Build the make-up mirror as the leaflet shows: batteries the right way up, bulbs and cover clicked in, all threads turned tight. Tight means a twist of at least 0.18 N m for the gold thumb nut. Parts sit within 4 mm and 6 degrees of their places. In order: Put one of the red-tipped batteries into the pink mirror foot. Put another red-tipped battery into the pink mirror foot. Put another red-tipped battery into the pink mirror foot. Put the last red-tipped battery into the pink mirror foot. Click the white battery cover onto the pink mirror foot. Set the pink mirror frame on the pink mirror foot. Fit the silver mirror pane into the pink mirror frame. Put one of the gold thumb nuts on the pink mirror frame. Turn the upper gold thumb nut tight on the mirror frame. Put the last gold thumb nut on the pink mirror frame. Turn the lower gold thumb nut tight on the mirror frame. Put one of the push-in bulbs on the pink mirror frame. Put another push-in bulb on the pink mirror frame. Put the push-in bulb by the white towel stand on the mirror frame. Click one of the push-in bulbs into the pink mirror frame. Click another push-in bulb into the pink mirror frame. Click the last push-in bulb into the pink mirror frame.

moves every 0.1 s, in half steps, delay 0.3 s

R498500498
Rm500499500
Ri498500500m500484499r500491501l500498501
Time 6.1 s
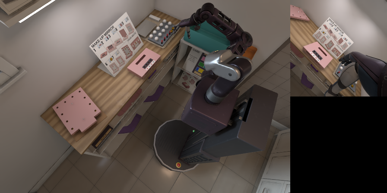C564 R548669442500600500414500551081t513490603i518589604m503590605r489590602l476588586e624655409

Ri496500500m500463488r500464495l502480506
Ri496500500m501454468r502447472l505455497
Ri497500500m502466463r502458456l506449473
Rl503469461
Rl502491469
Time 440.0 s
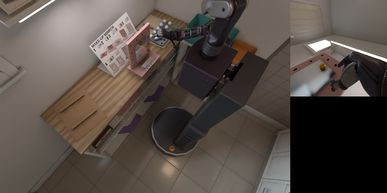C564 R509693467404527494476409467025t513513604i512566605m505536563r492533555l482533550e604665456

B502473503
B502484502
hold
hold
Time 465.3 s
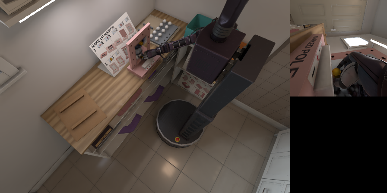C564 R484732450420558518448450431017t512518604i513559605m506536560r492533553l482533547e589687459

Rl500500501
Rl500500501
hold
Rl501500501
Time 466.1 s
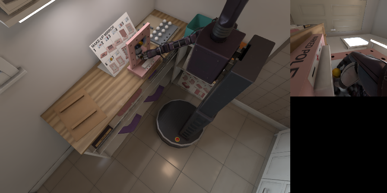C564 R484732450421558519448450431018t512518604i513560605m506536562r492533555l482533550e589687459

R495498494573502446500e407408559
R497502494573502446500
R499502492571500444500t499503500i500498500
R498500494552500458500t500504500i500497500
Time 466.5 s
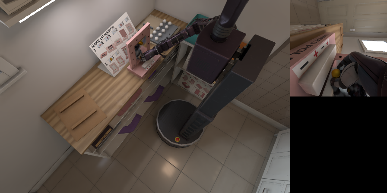C564 R483732449441566546440503420018t513518604i513560605m506536562r492533555l483533550e576672471

R498498496526500478500
R502500498487500507500t500501500i500499500
R504498500451500536500t501514497i502487497m500500499r500501499l500500499
R504498502432500551500t502529489i504473489m500500498r500500498l500500498
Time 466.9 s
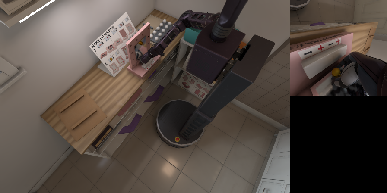C564 R483732449459558570447548430014t513521604i513558605m506536562r492533555l483533550e559664470

R504498504427498554500t505538481i506467482m500500497r500500497
R504500502427498554500t504530486i504473486m500500497l500500498
R506504502429498552500t503524490i502478490
R506504502449500540500t501511497i501490497m500500501
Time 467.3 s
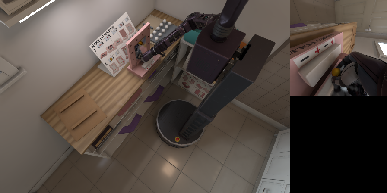C564 R483732449440567543440497420009t512524604i514554604m506536560r492534553l482533548e578673471

R506504498472500524500t500499500i499500500r500500501l500500501
R498500496511500493500t501496501i495502500
R493498493547500466500t502498500
R493496491566500451500i499501500
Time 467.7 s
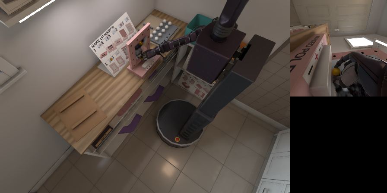C564 R484732449422559519447453430010t510523603i516556605m506536559r492533552l482533547e589686459

R495498492573500448500e398398564
R497502494573500446500e385414531
R497502492571500444500t500500501i498499500m500500503r500500502l500500502
R498500494554500458500t500508499i499494498m500500502
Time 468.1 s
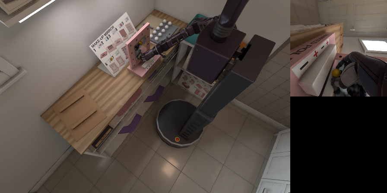C564 R483732449441566546440502420015t513519604i515557605m506536560r492533553l482533548e575671472

R500498494526500478500t502523493i502479492m500501499r500501499l500500499
R502498498487500507500t503533486i505470485m500500497r500500497
R504498500451500536500t503525491i504476490l501500498
R506498502432500551500t501519494i502482494m500500497r500500498l501501498
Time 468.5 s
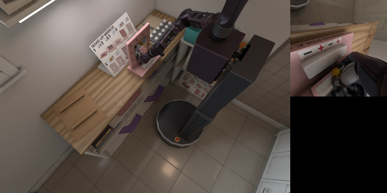C564 R483732449459559570447548430010t513523604i513555604m506536561r492534554l482533549e557661471

R504496502427500554500t502519494r500500498
R504498504427498556500t502518494i503484494m500500497r500500498l500500498
R506502504427498554500t502514496i502488496l500500499
R510504505449500540500t500507499i501495499m499500500
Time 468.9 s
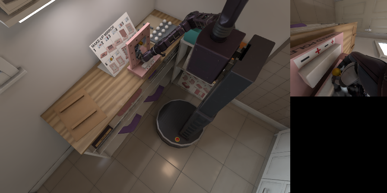C564 R483732449440567543439497420010t512523604i513554604m506537557r492534551l483534546e577672471

R506502502474502522500t499500500i500501500m500500502r500500501l500500501
R498500498513500493500t500497500i500502500
R493498491547500466500t501496500i500503500
R493496491566500451500e429402582
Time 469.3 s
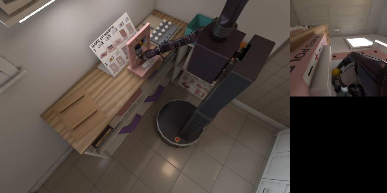C564 R484732449422559519447453430011t512522604i513555605m505536557r492534550l482534546e589687458

R497498494573500448500i500501500e398396566
R499504492573500444500
R498504494571500446500t499504500i500498500m499500505r499500504l500499504
R498500494554500458500t500509499i501493499m499500504l500499503
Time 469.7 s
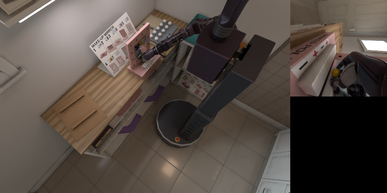C564 R483732449441566546440503420017t514518604i513558605m506536558r492534551l482534546e575671472

R500498496528500476500t502523493i503479493m500500501r500501501l500500501
R500498498487502507500t503531487i505470486m500500497r500500498l501500498
R502498500451502536500t501521492i503478491
R506496502432500551500t501518494i502483494m500500497r500500498l501500498
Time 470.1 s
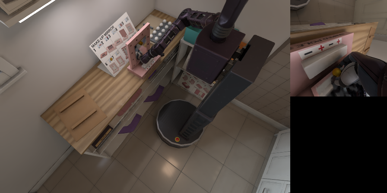C564 R483732449459559570447547429010t514523604i513555605m505536561r492534554l482533549e557661471

R504496502425498556500t502517494m500500497r500500498l500500498
R504498502429498554500t503515495i503485495r500500498
R508502505431498553500t502514496i502488496m500500498
R508502505449500540500t500507499i500495499m501500500
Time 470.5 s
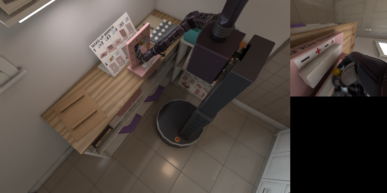C564 R483732449440567543439497420010t513523604i513554605m505536557r492534551l482533546e577672471

R508502503472500524500t499500500i499501500m500500501r500500501l500500501
R500500498508500497500t501497500i500502500
R495498494543500469500t501496500i500503500
R493496489564500455500e435404583
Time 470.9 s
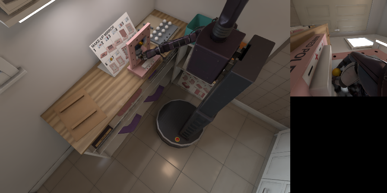C564 R484732449422559519447453429011t512522604i512556605m506536556r492533551l482533546e589687458

R495498492571502448500i500501500e402392570
R497502492573502444500t499500500e378400540
R498504494573500444500m500500503r500500502l500500501
R498502496558500455500t500510498i501491498m500500505r500501504l500500503
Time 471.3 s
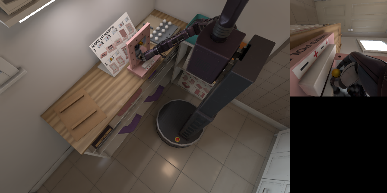C564 R483732449440566544440499420017t513517604i513558605m505536557r492533551l482533547e577672471

R500498496532500473500t502527492i504475491m500500503r500501501l500500501
R500498496496500502500t505539481i507464480m500501498r500501498l501501498
R502496498457500531500t503529487i504470485m500500497
R504494500434500549500t502525491i502475489r500500498
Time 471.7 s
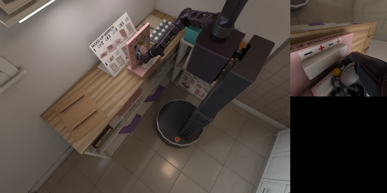C564 R483732449459559570447548430010t513523603i514555605m505536560r492534554l482533549e556660471

R504494500427500554500t501517495i501484494m500500497r500500498l500500498
R504496502429498554500t501515496i501485495r500500498
R506500502434498551500t501515496i501487496r500500498l500500498
R510502505446500542500t500509498i501493498l500500499
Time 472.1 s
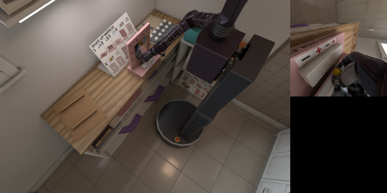C564 R483732449441567545439500420009t513523604i514554605m505536557r492534551l482534546e576670472

R508502503466502527500t500502500i500499500m500500501r500500501l500500501
R504500502483502515500t500499500i500501500
Rt500497500i500503500
Rt500497499i500503499
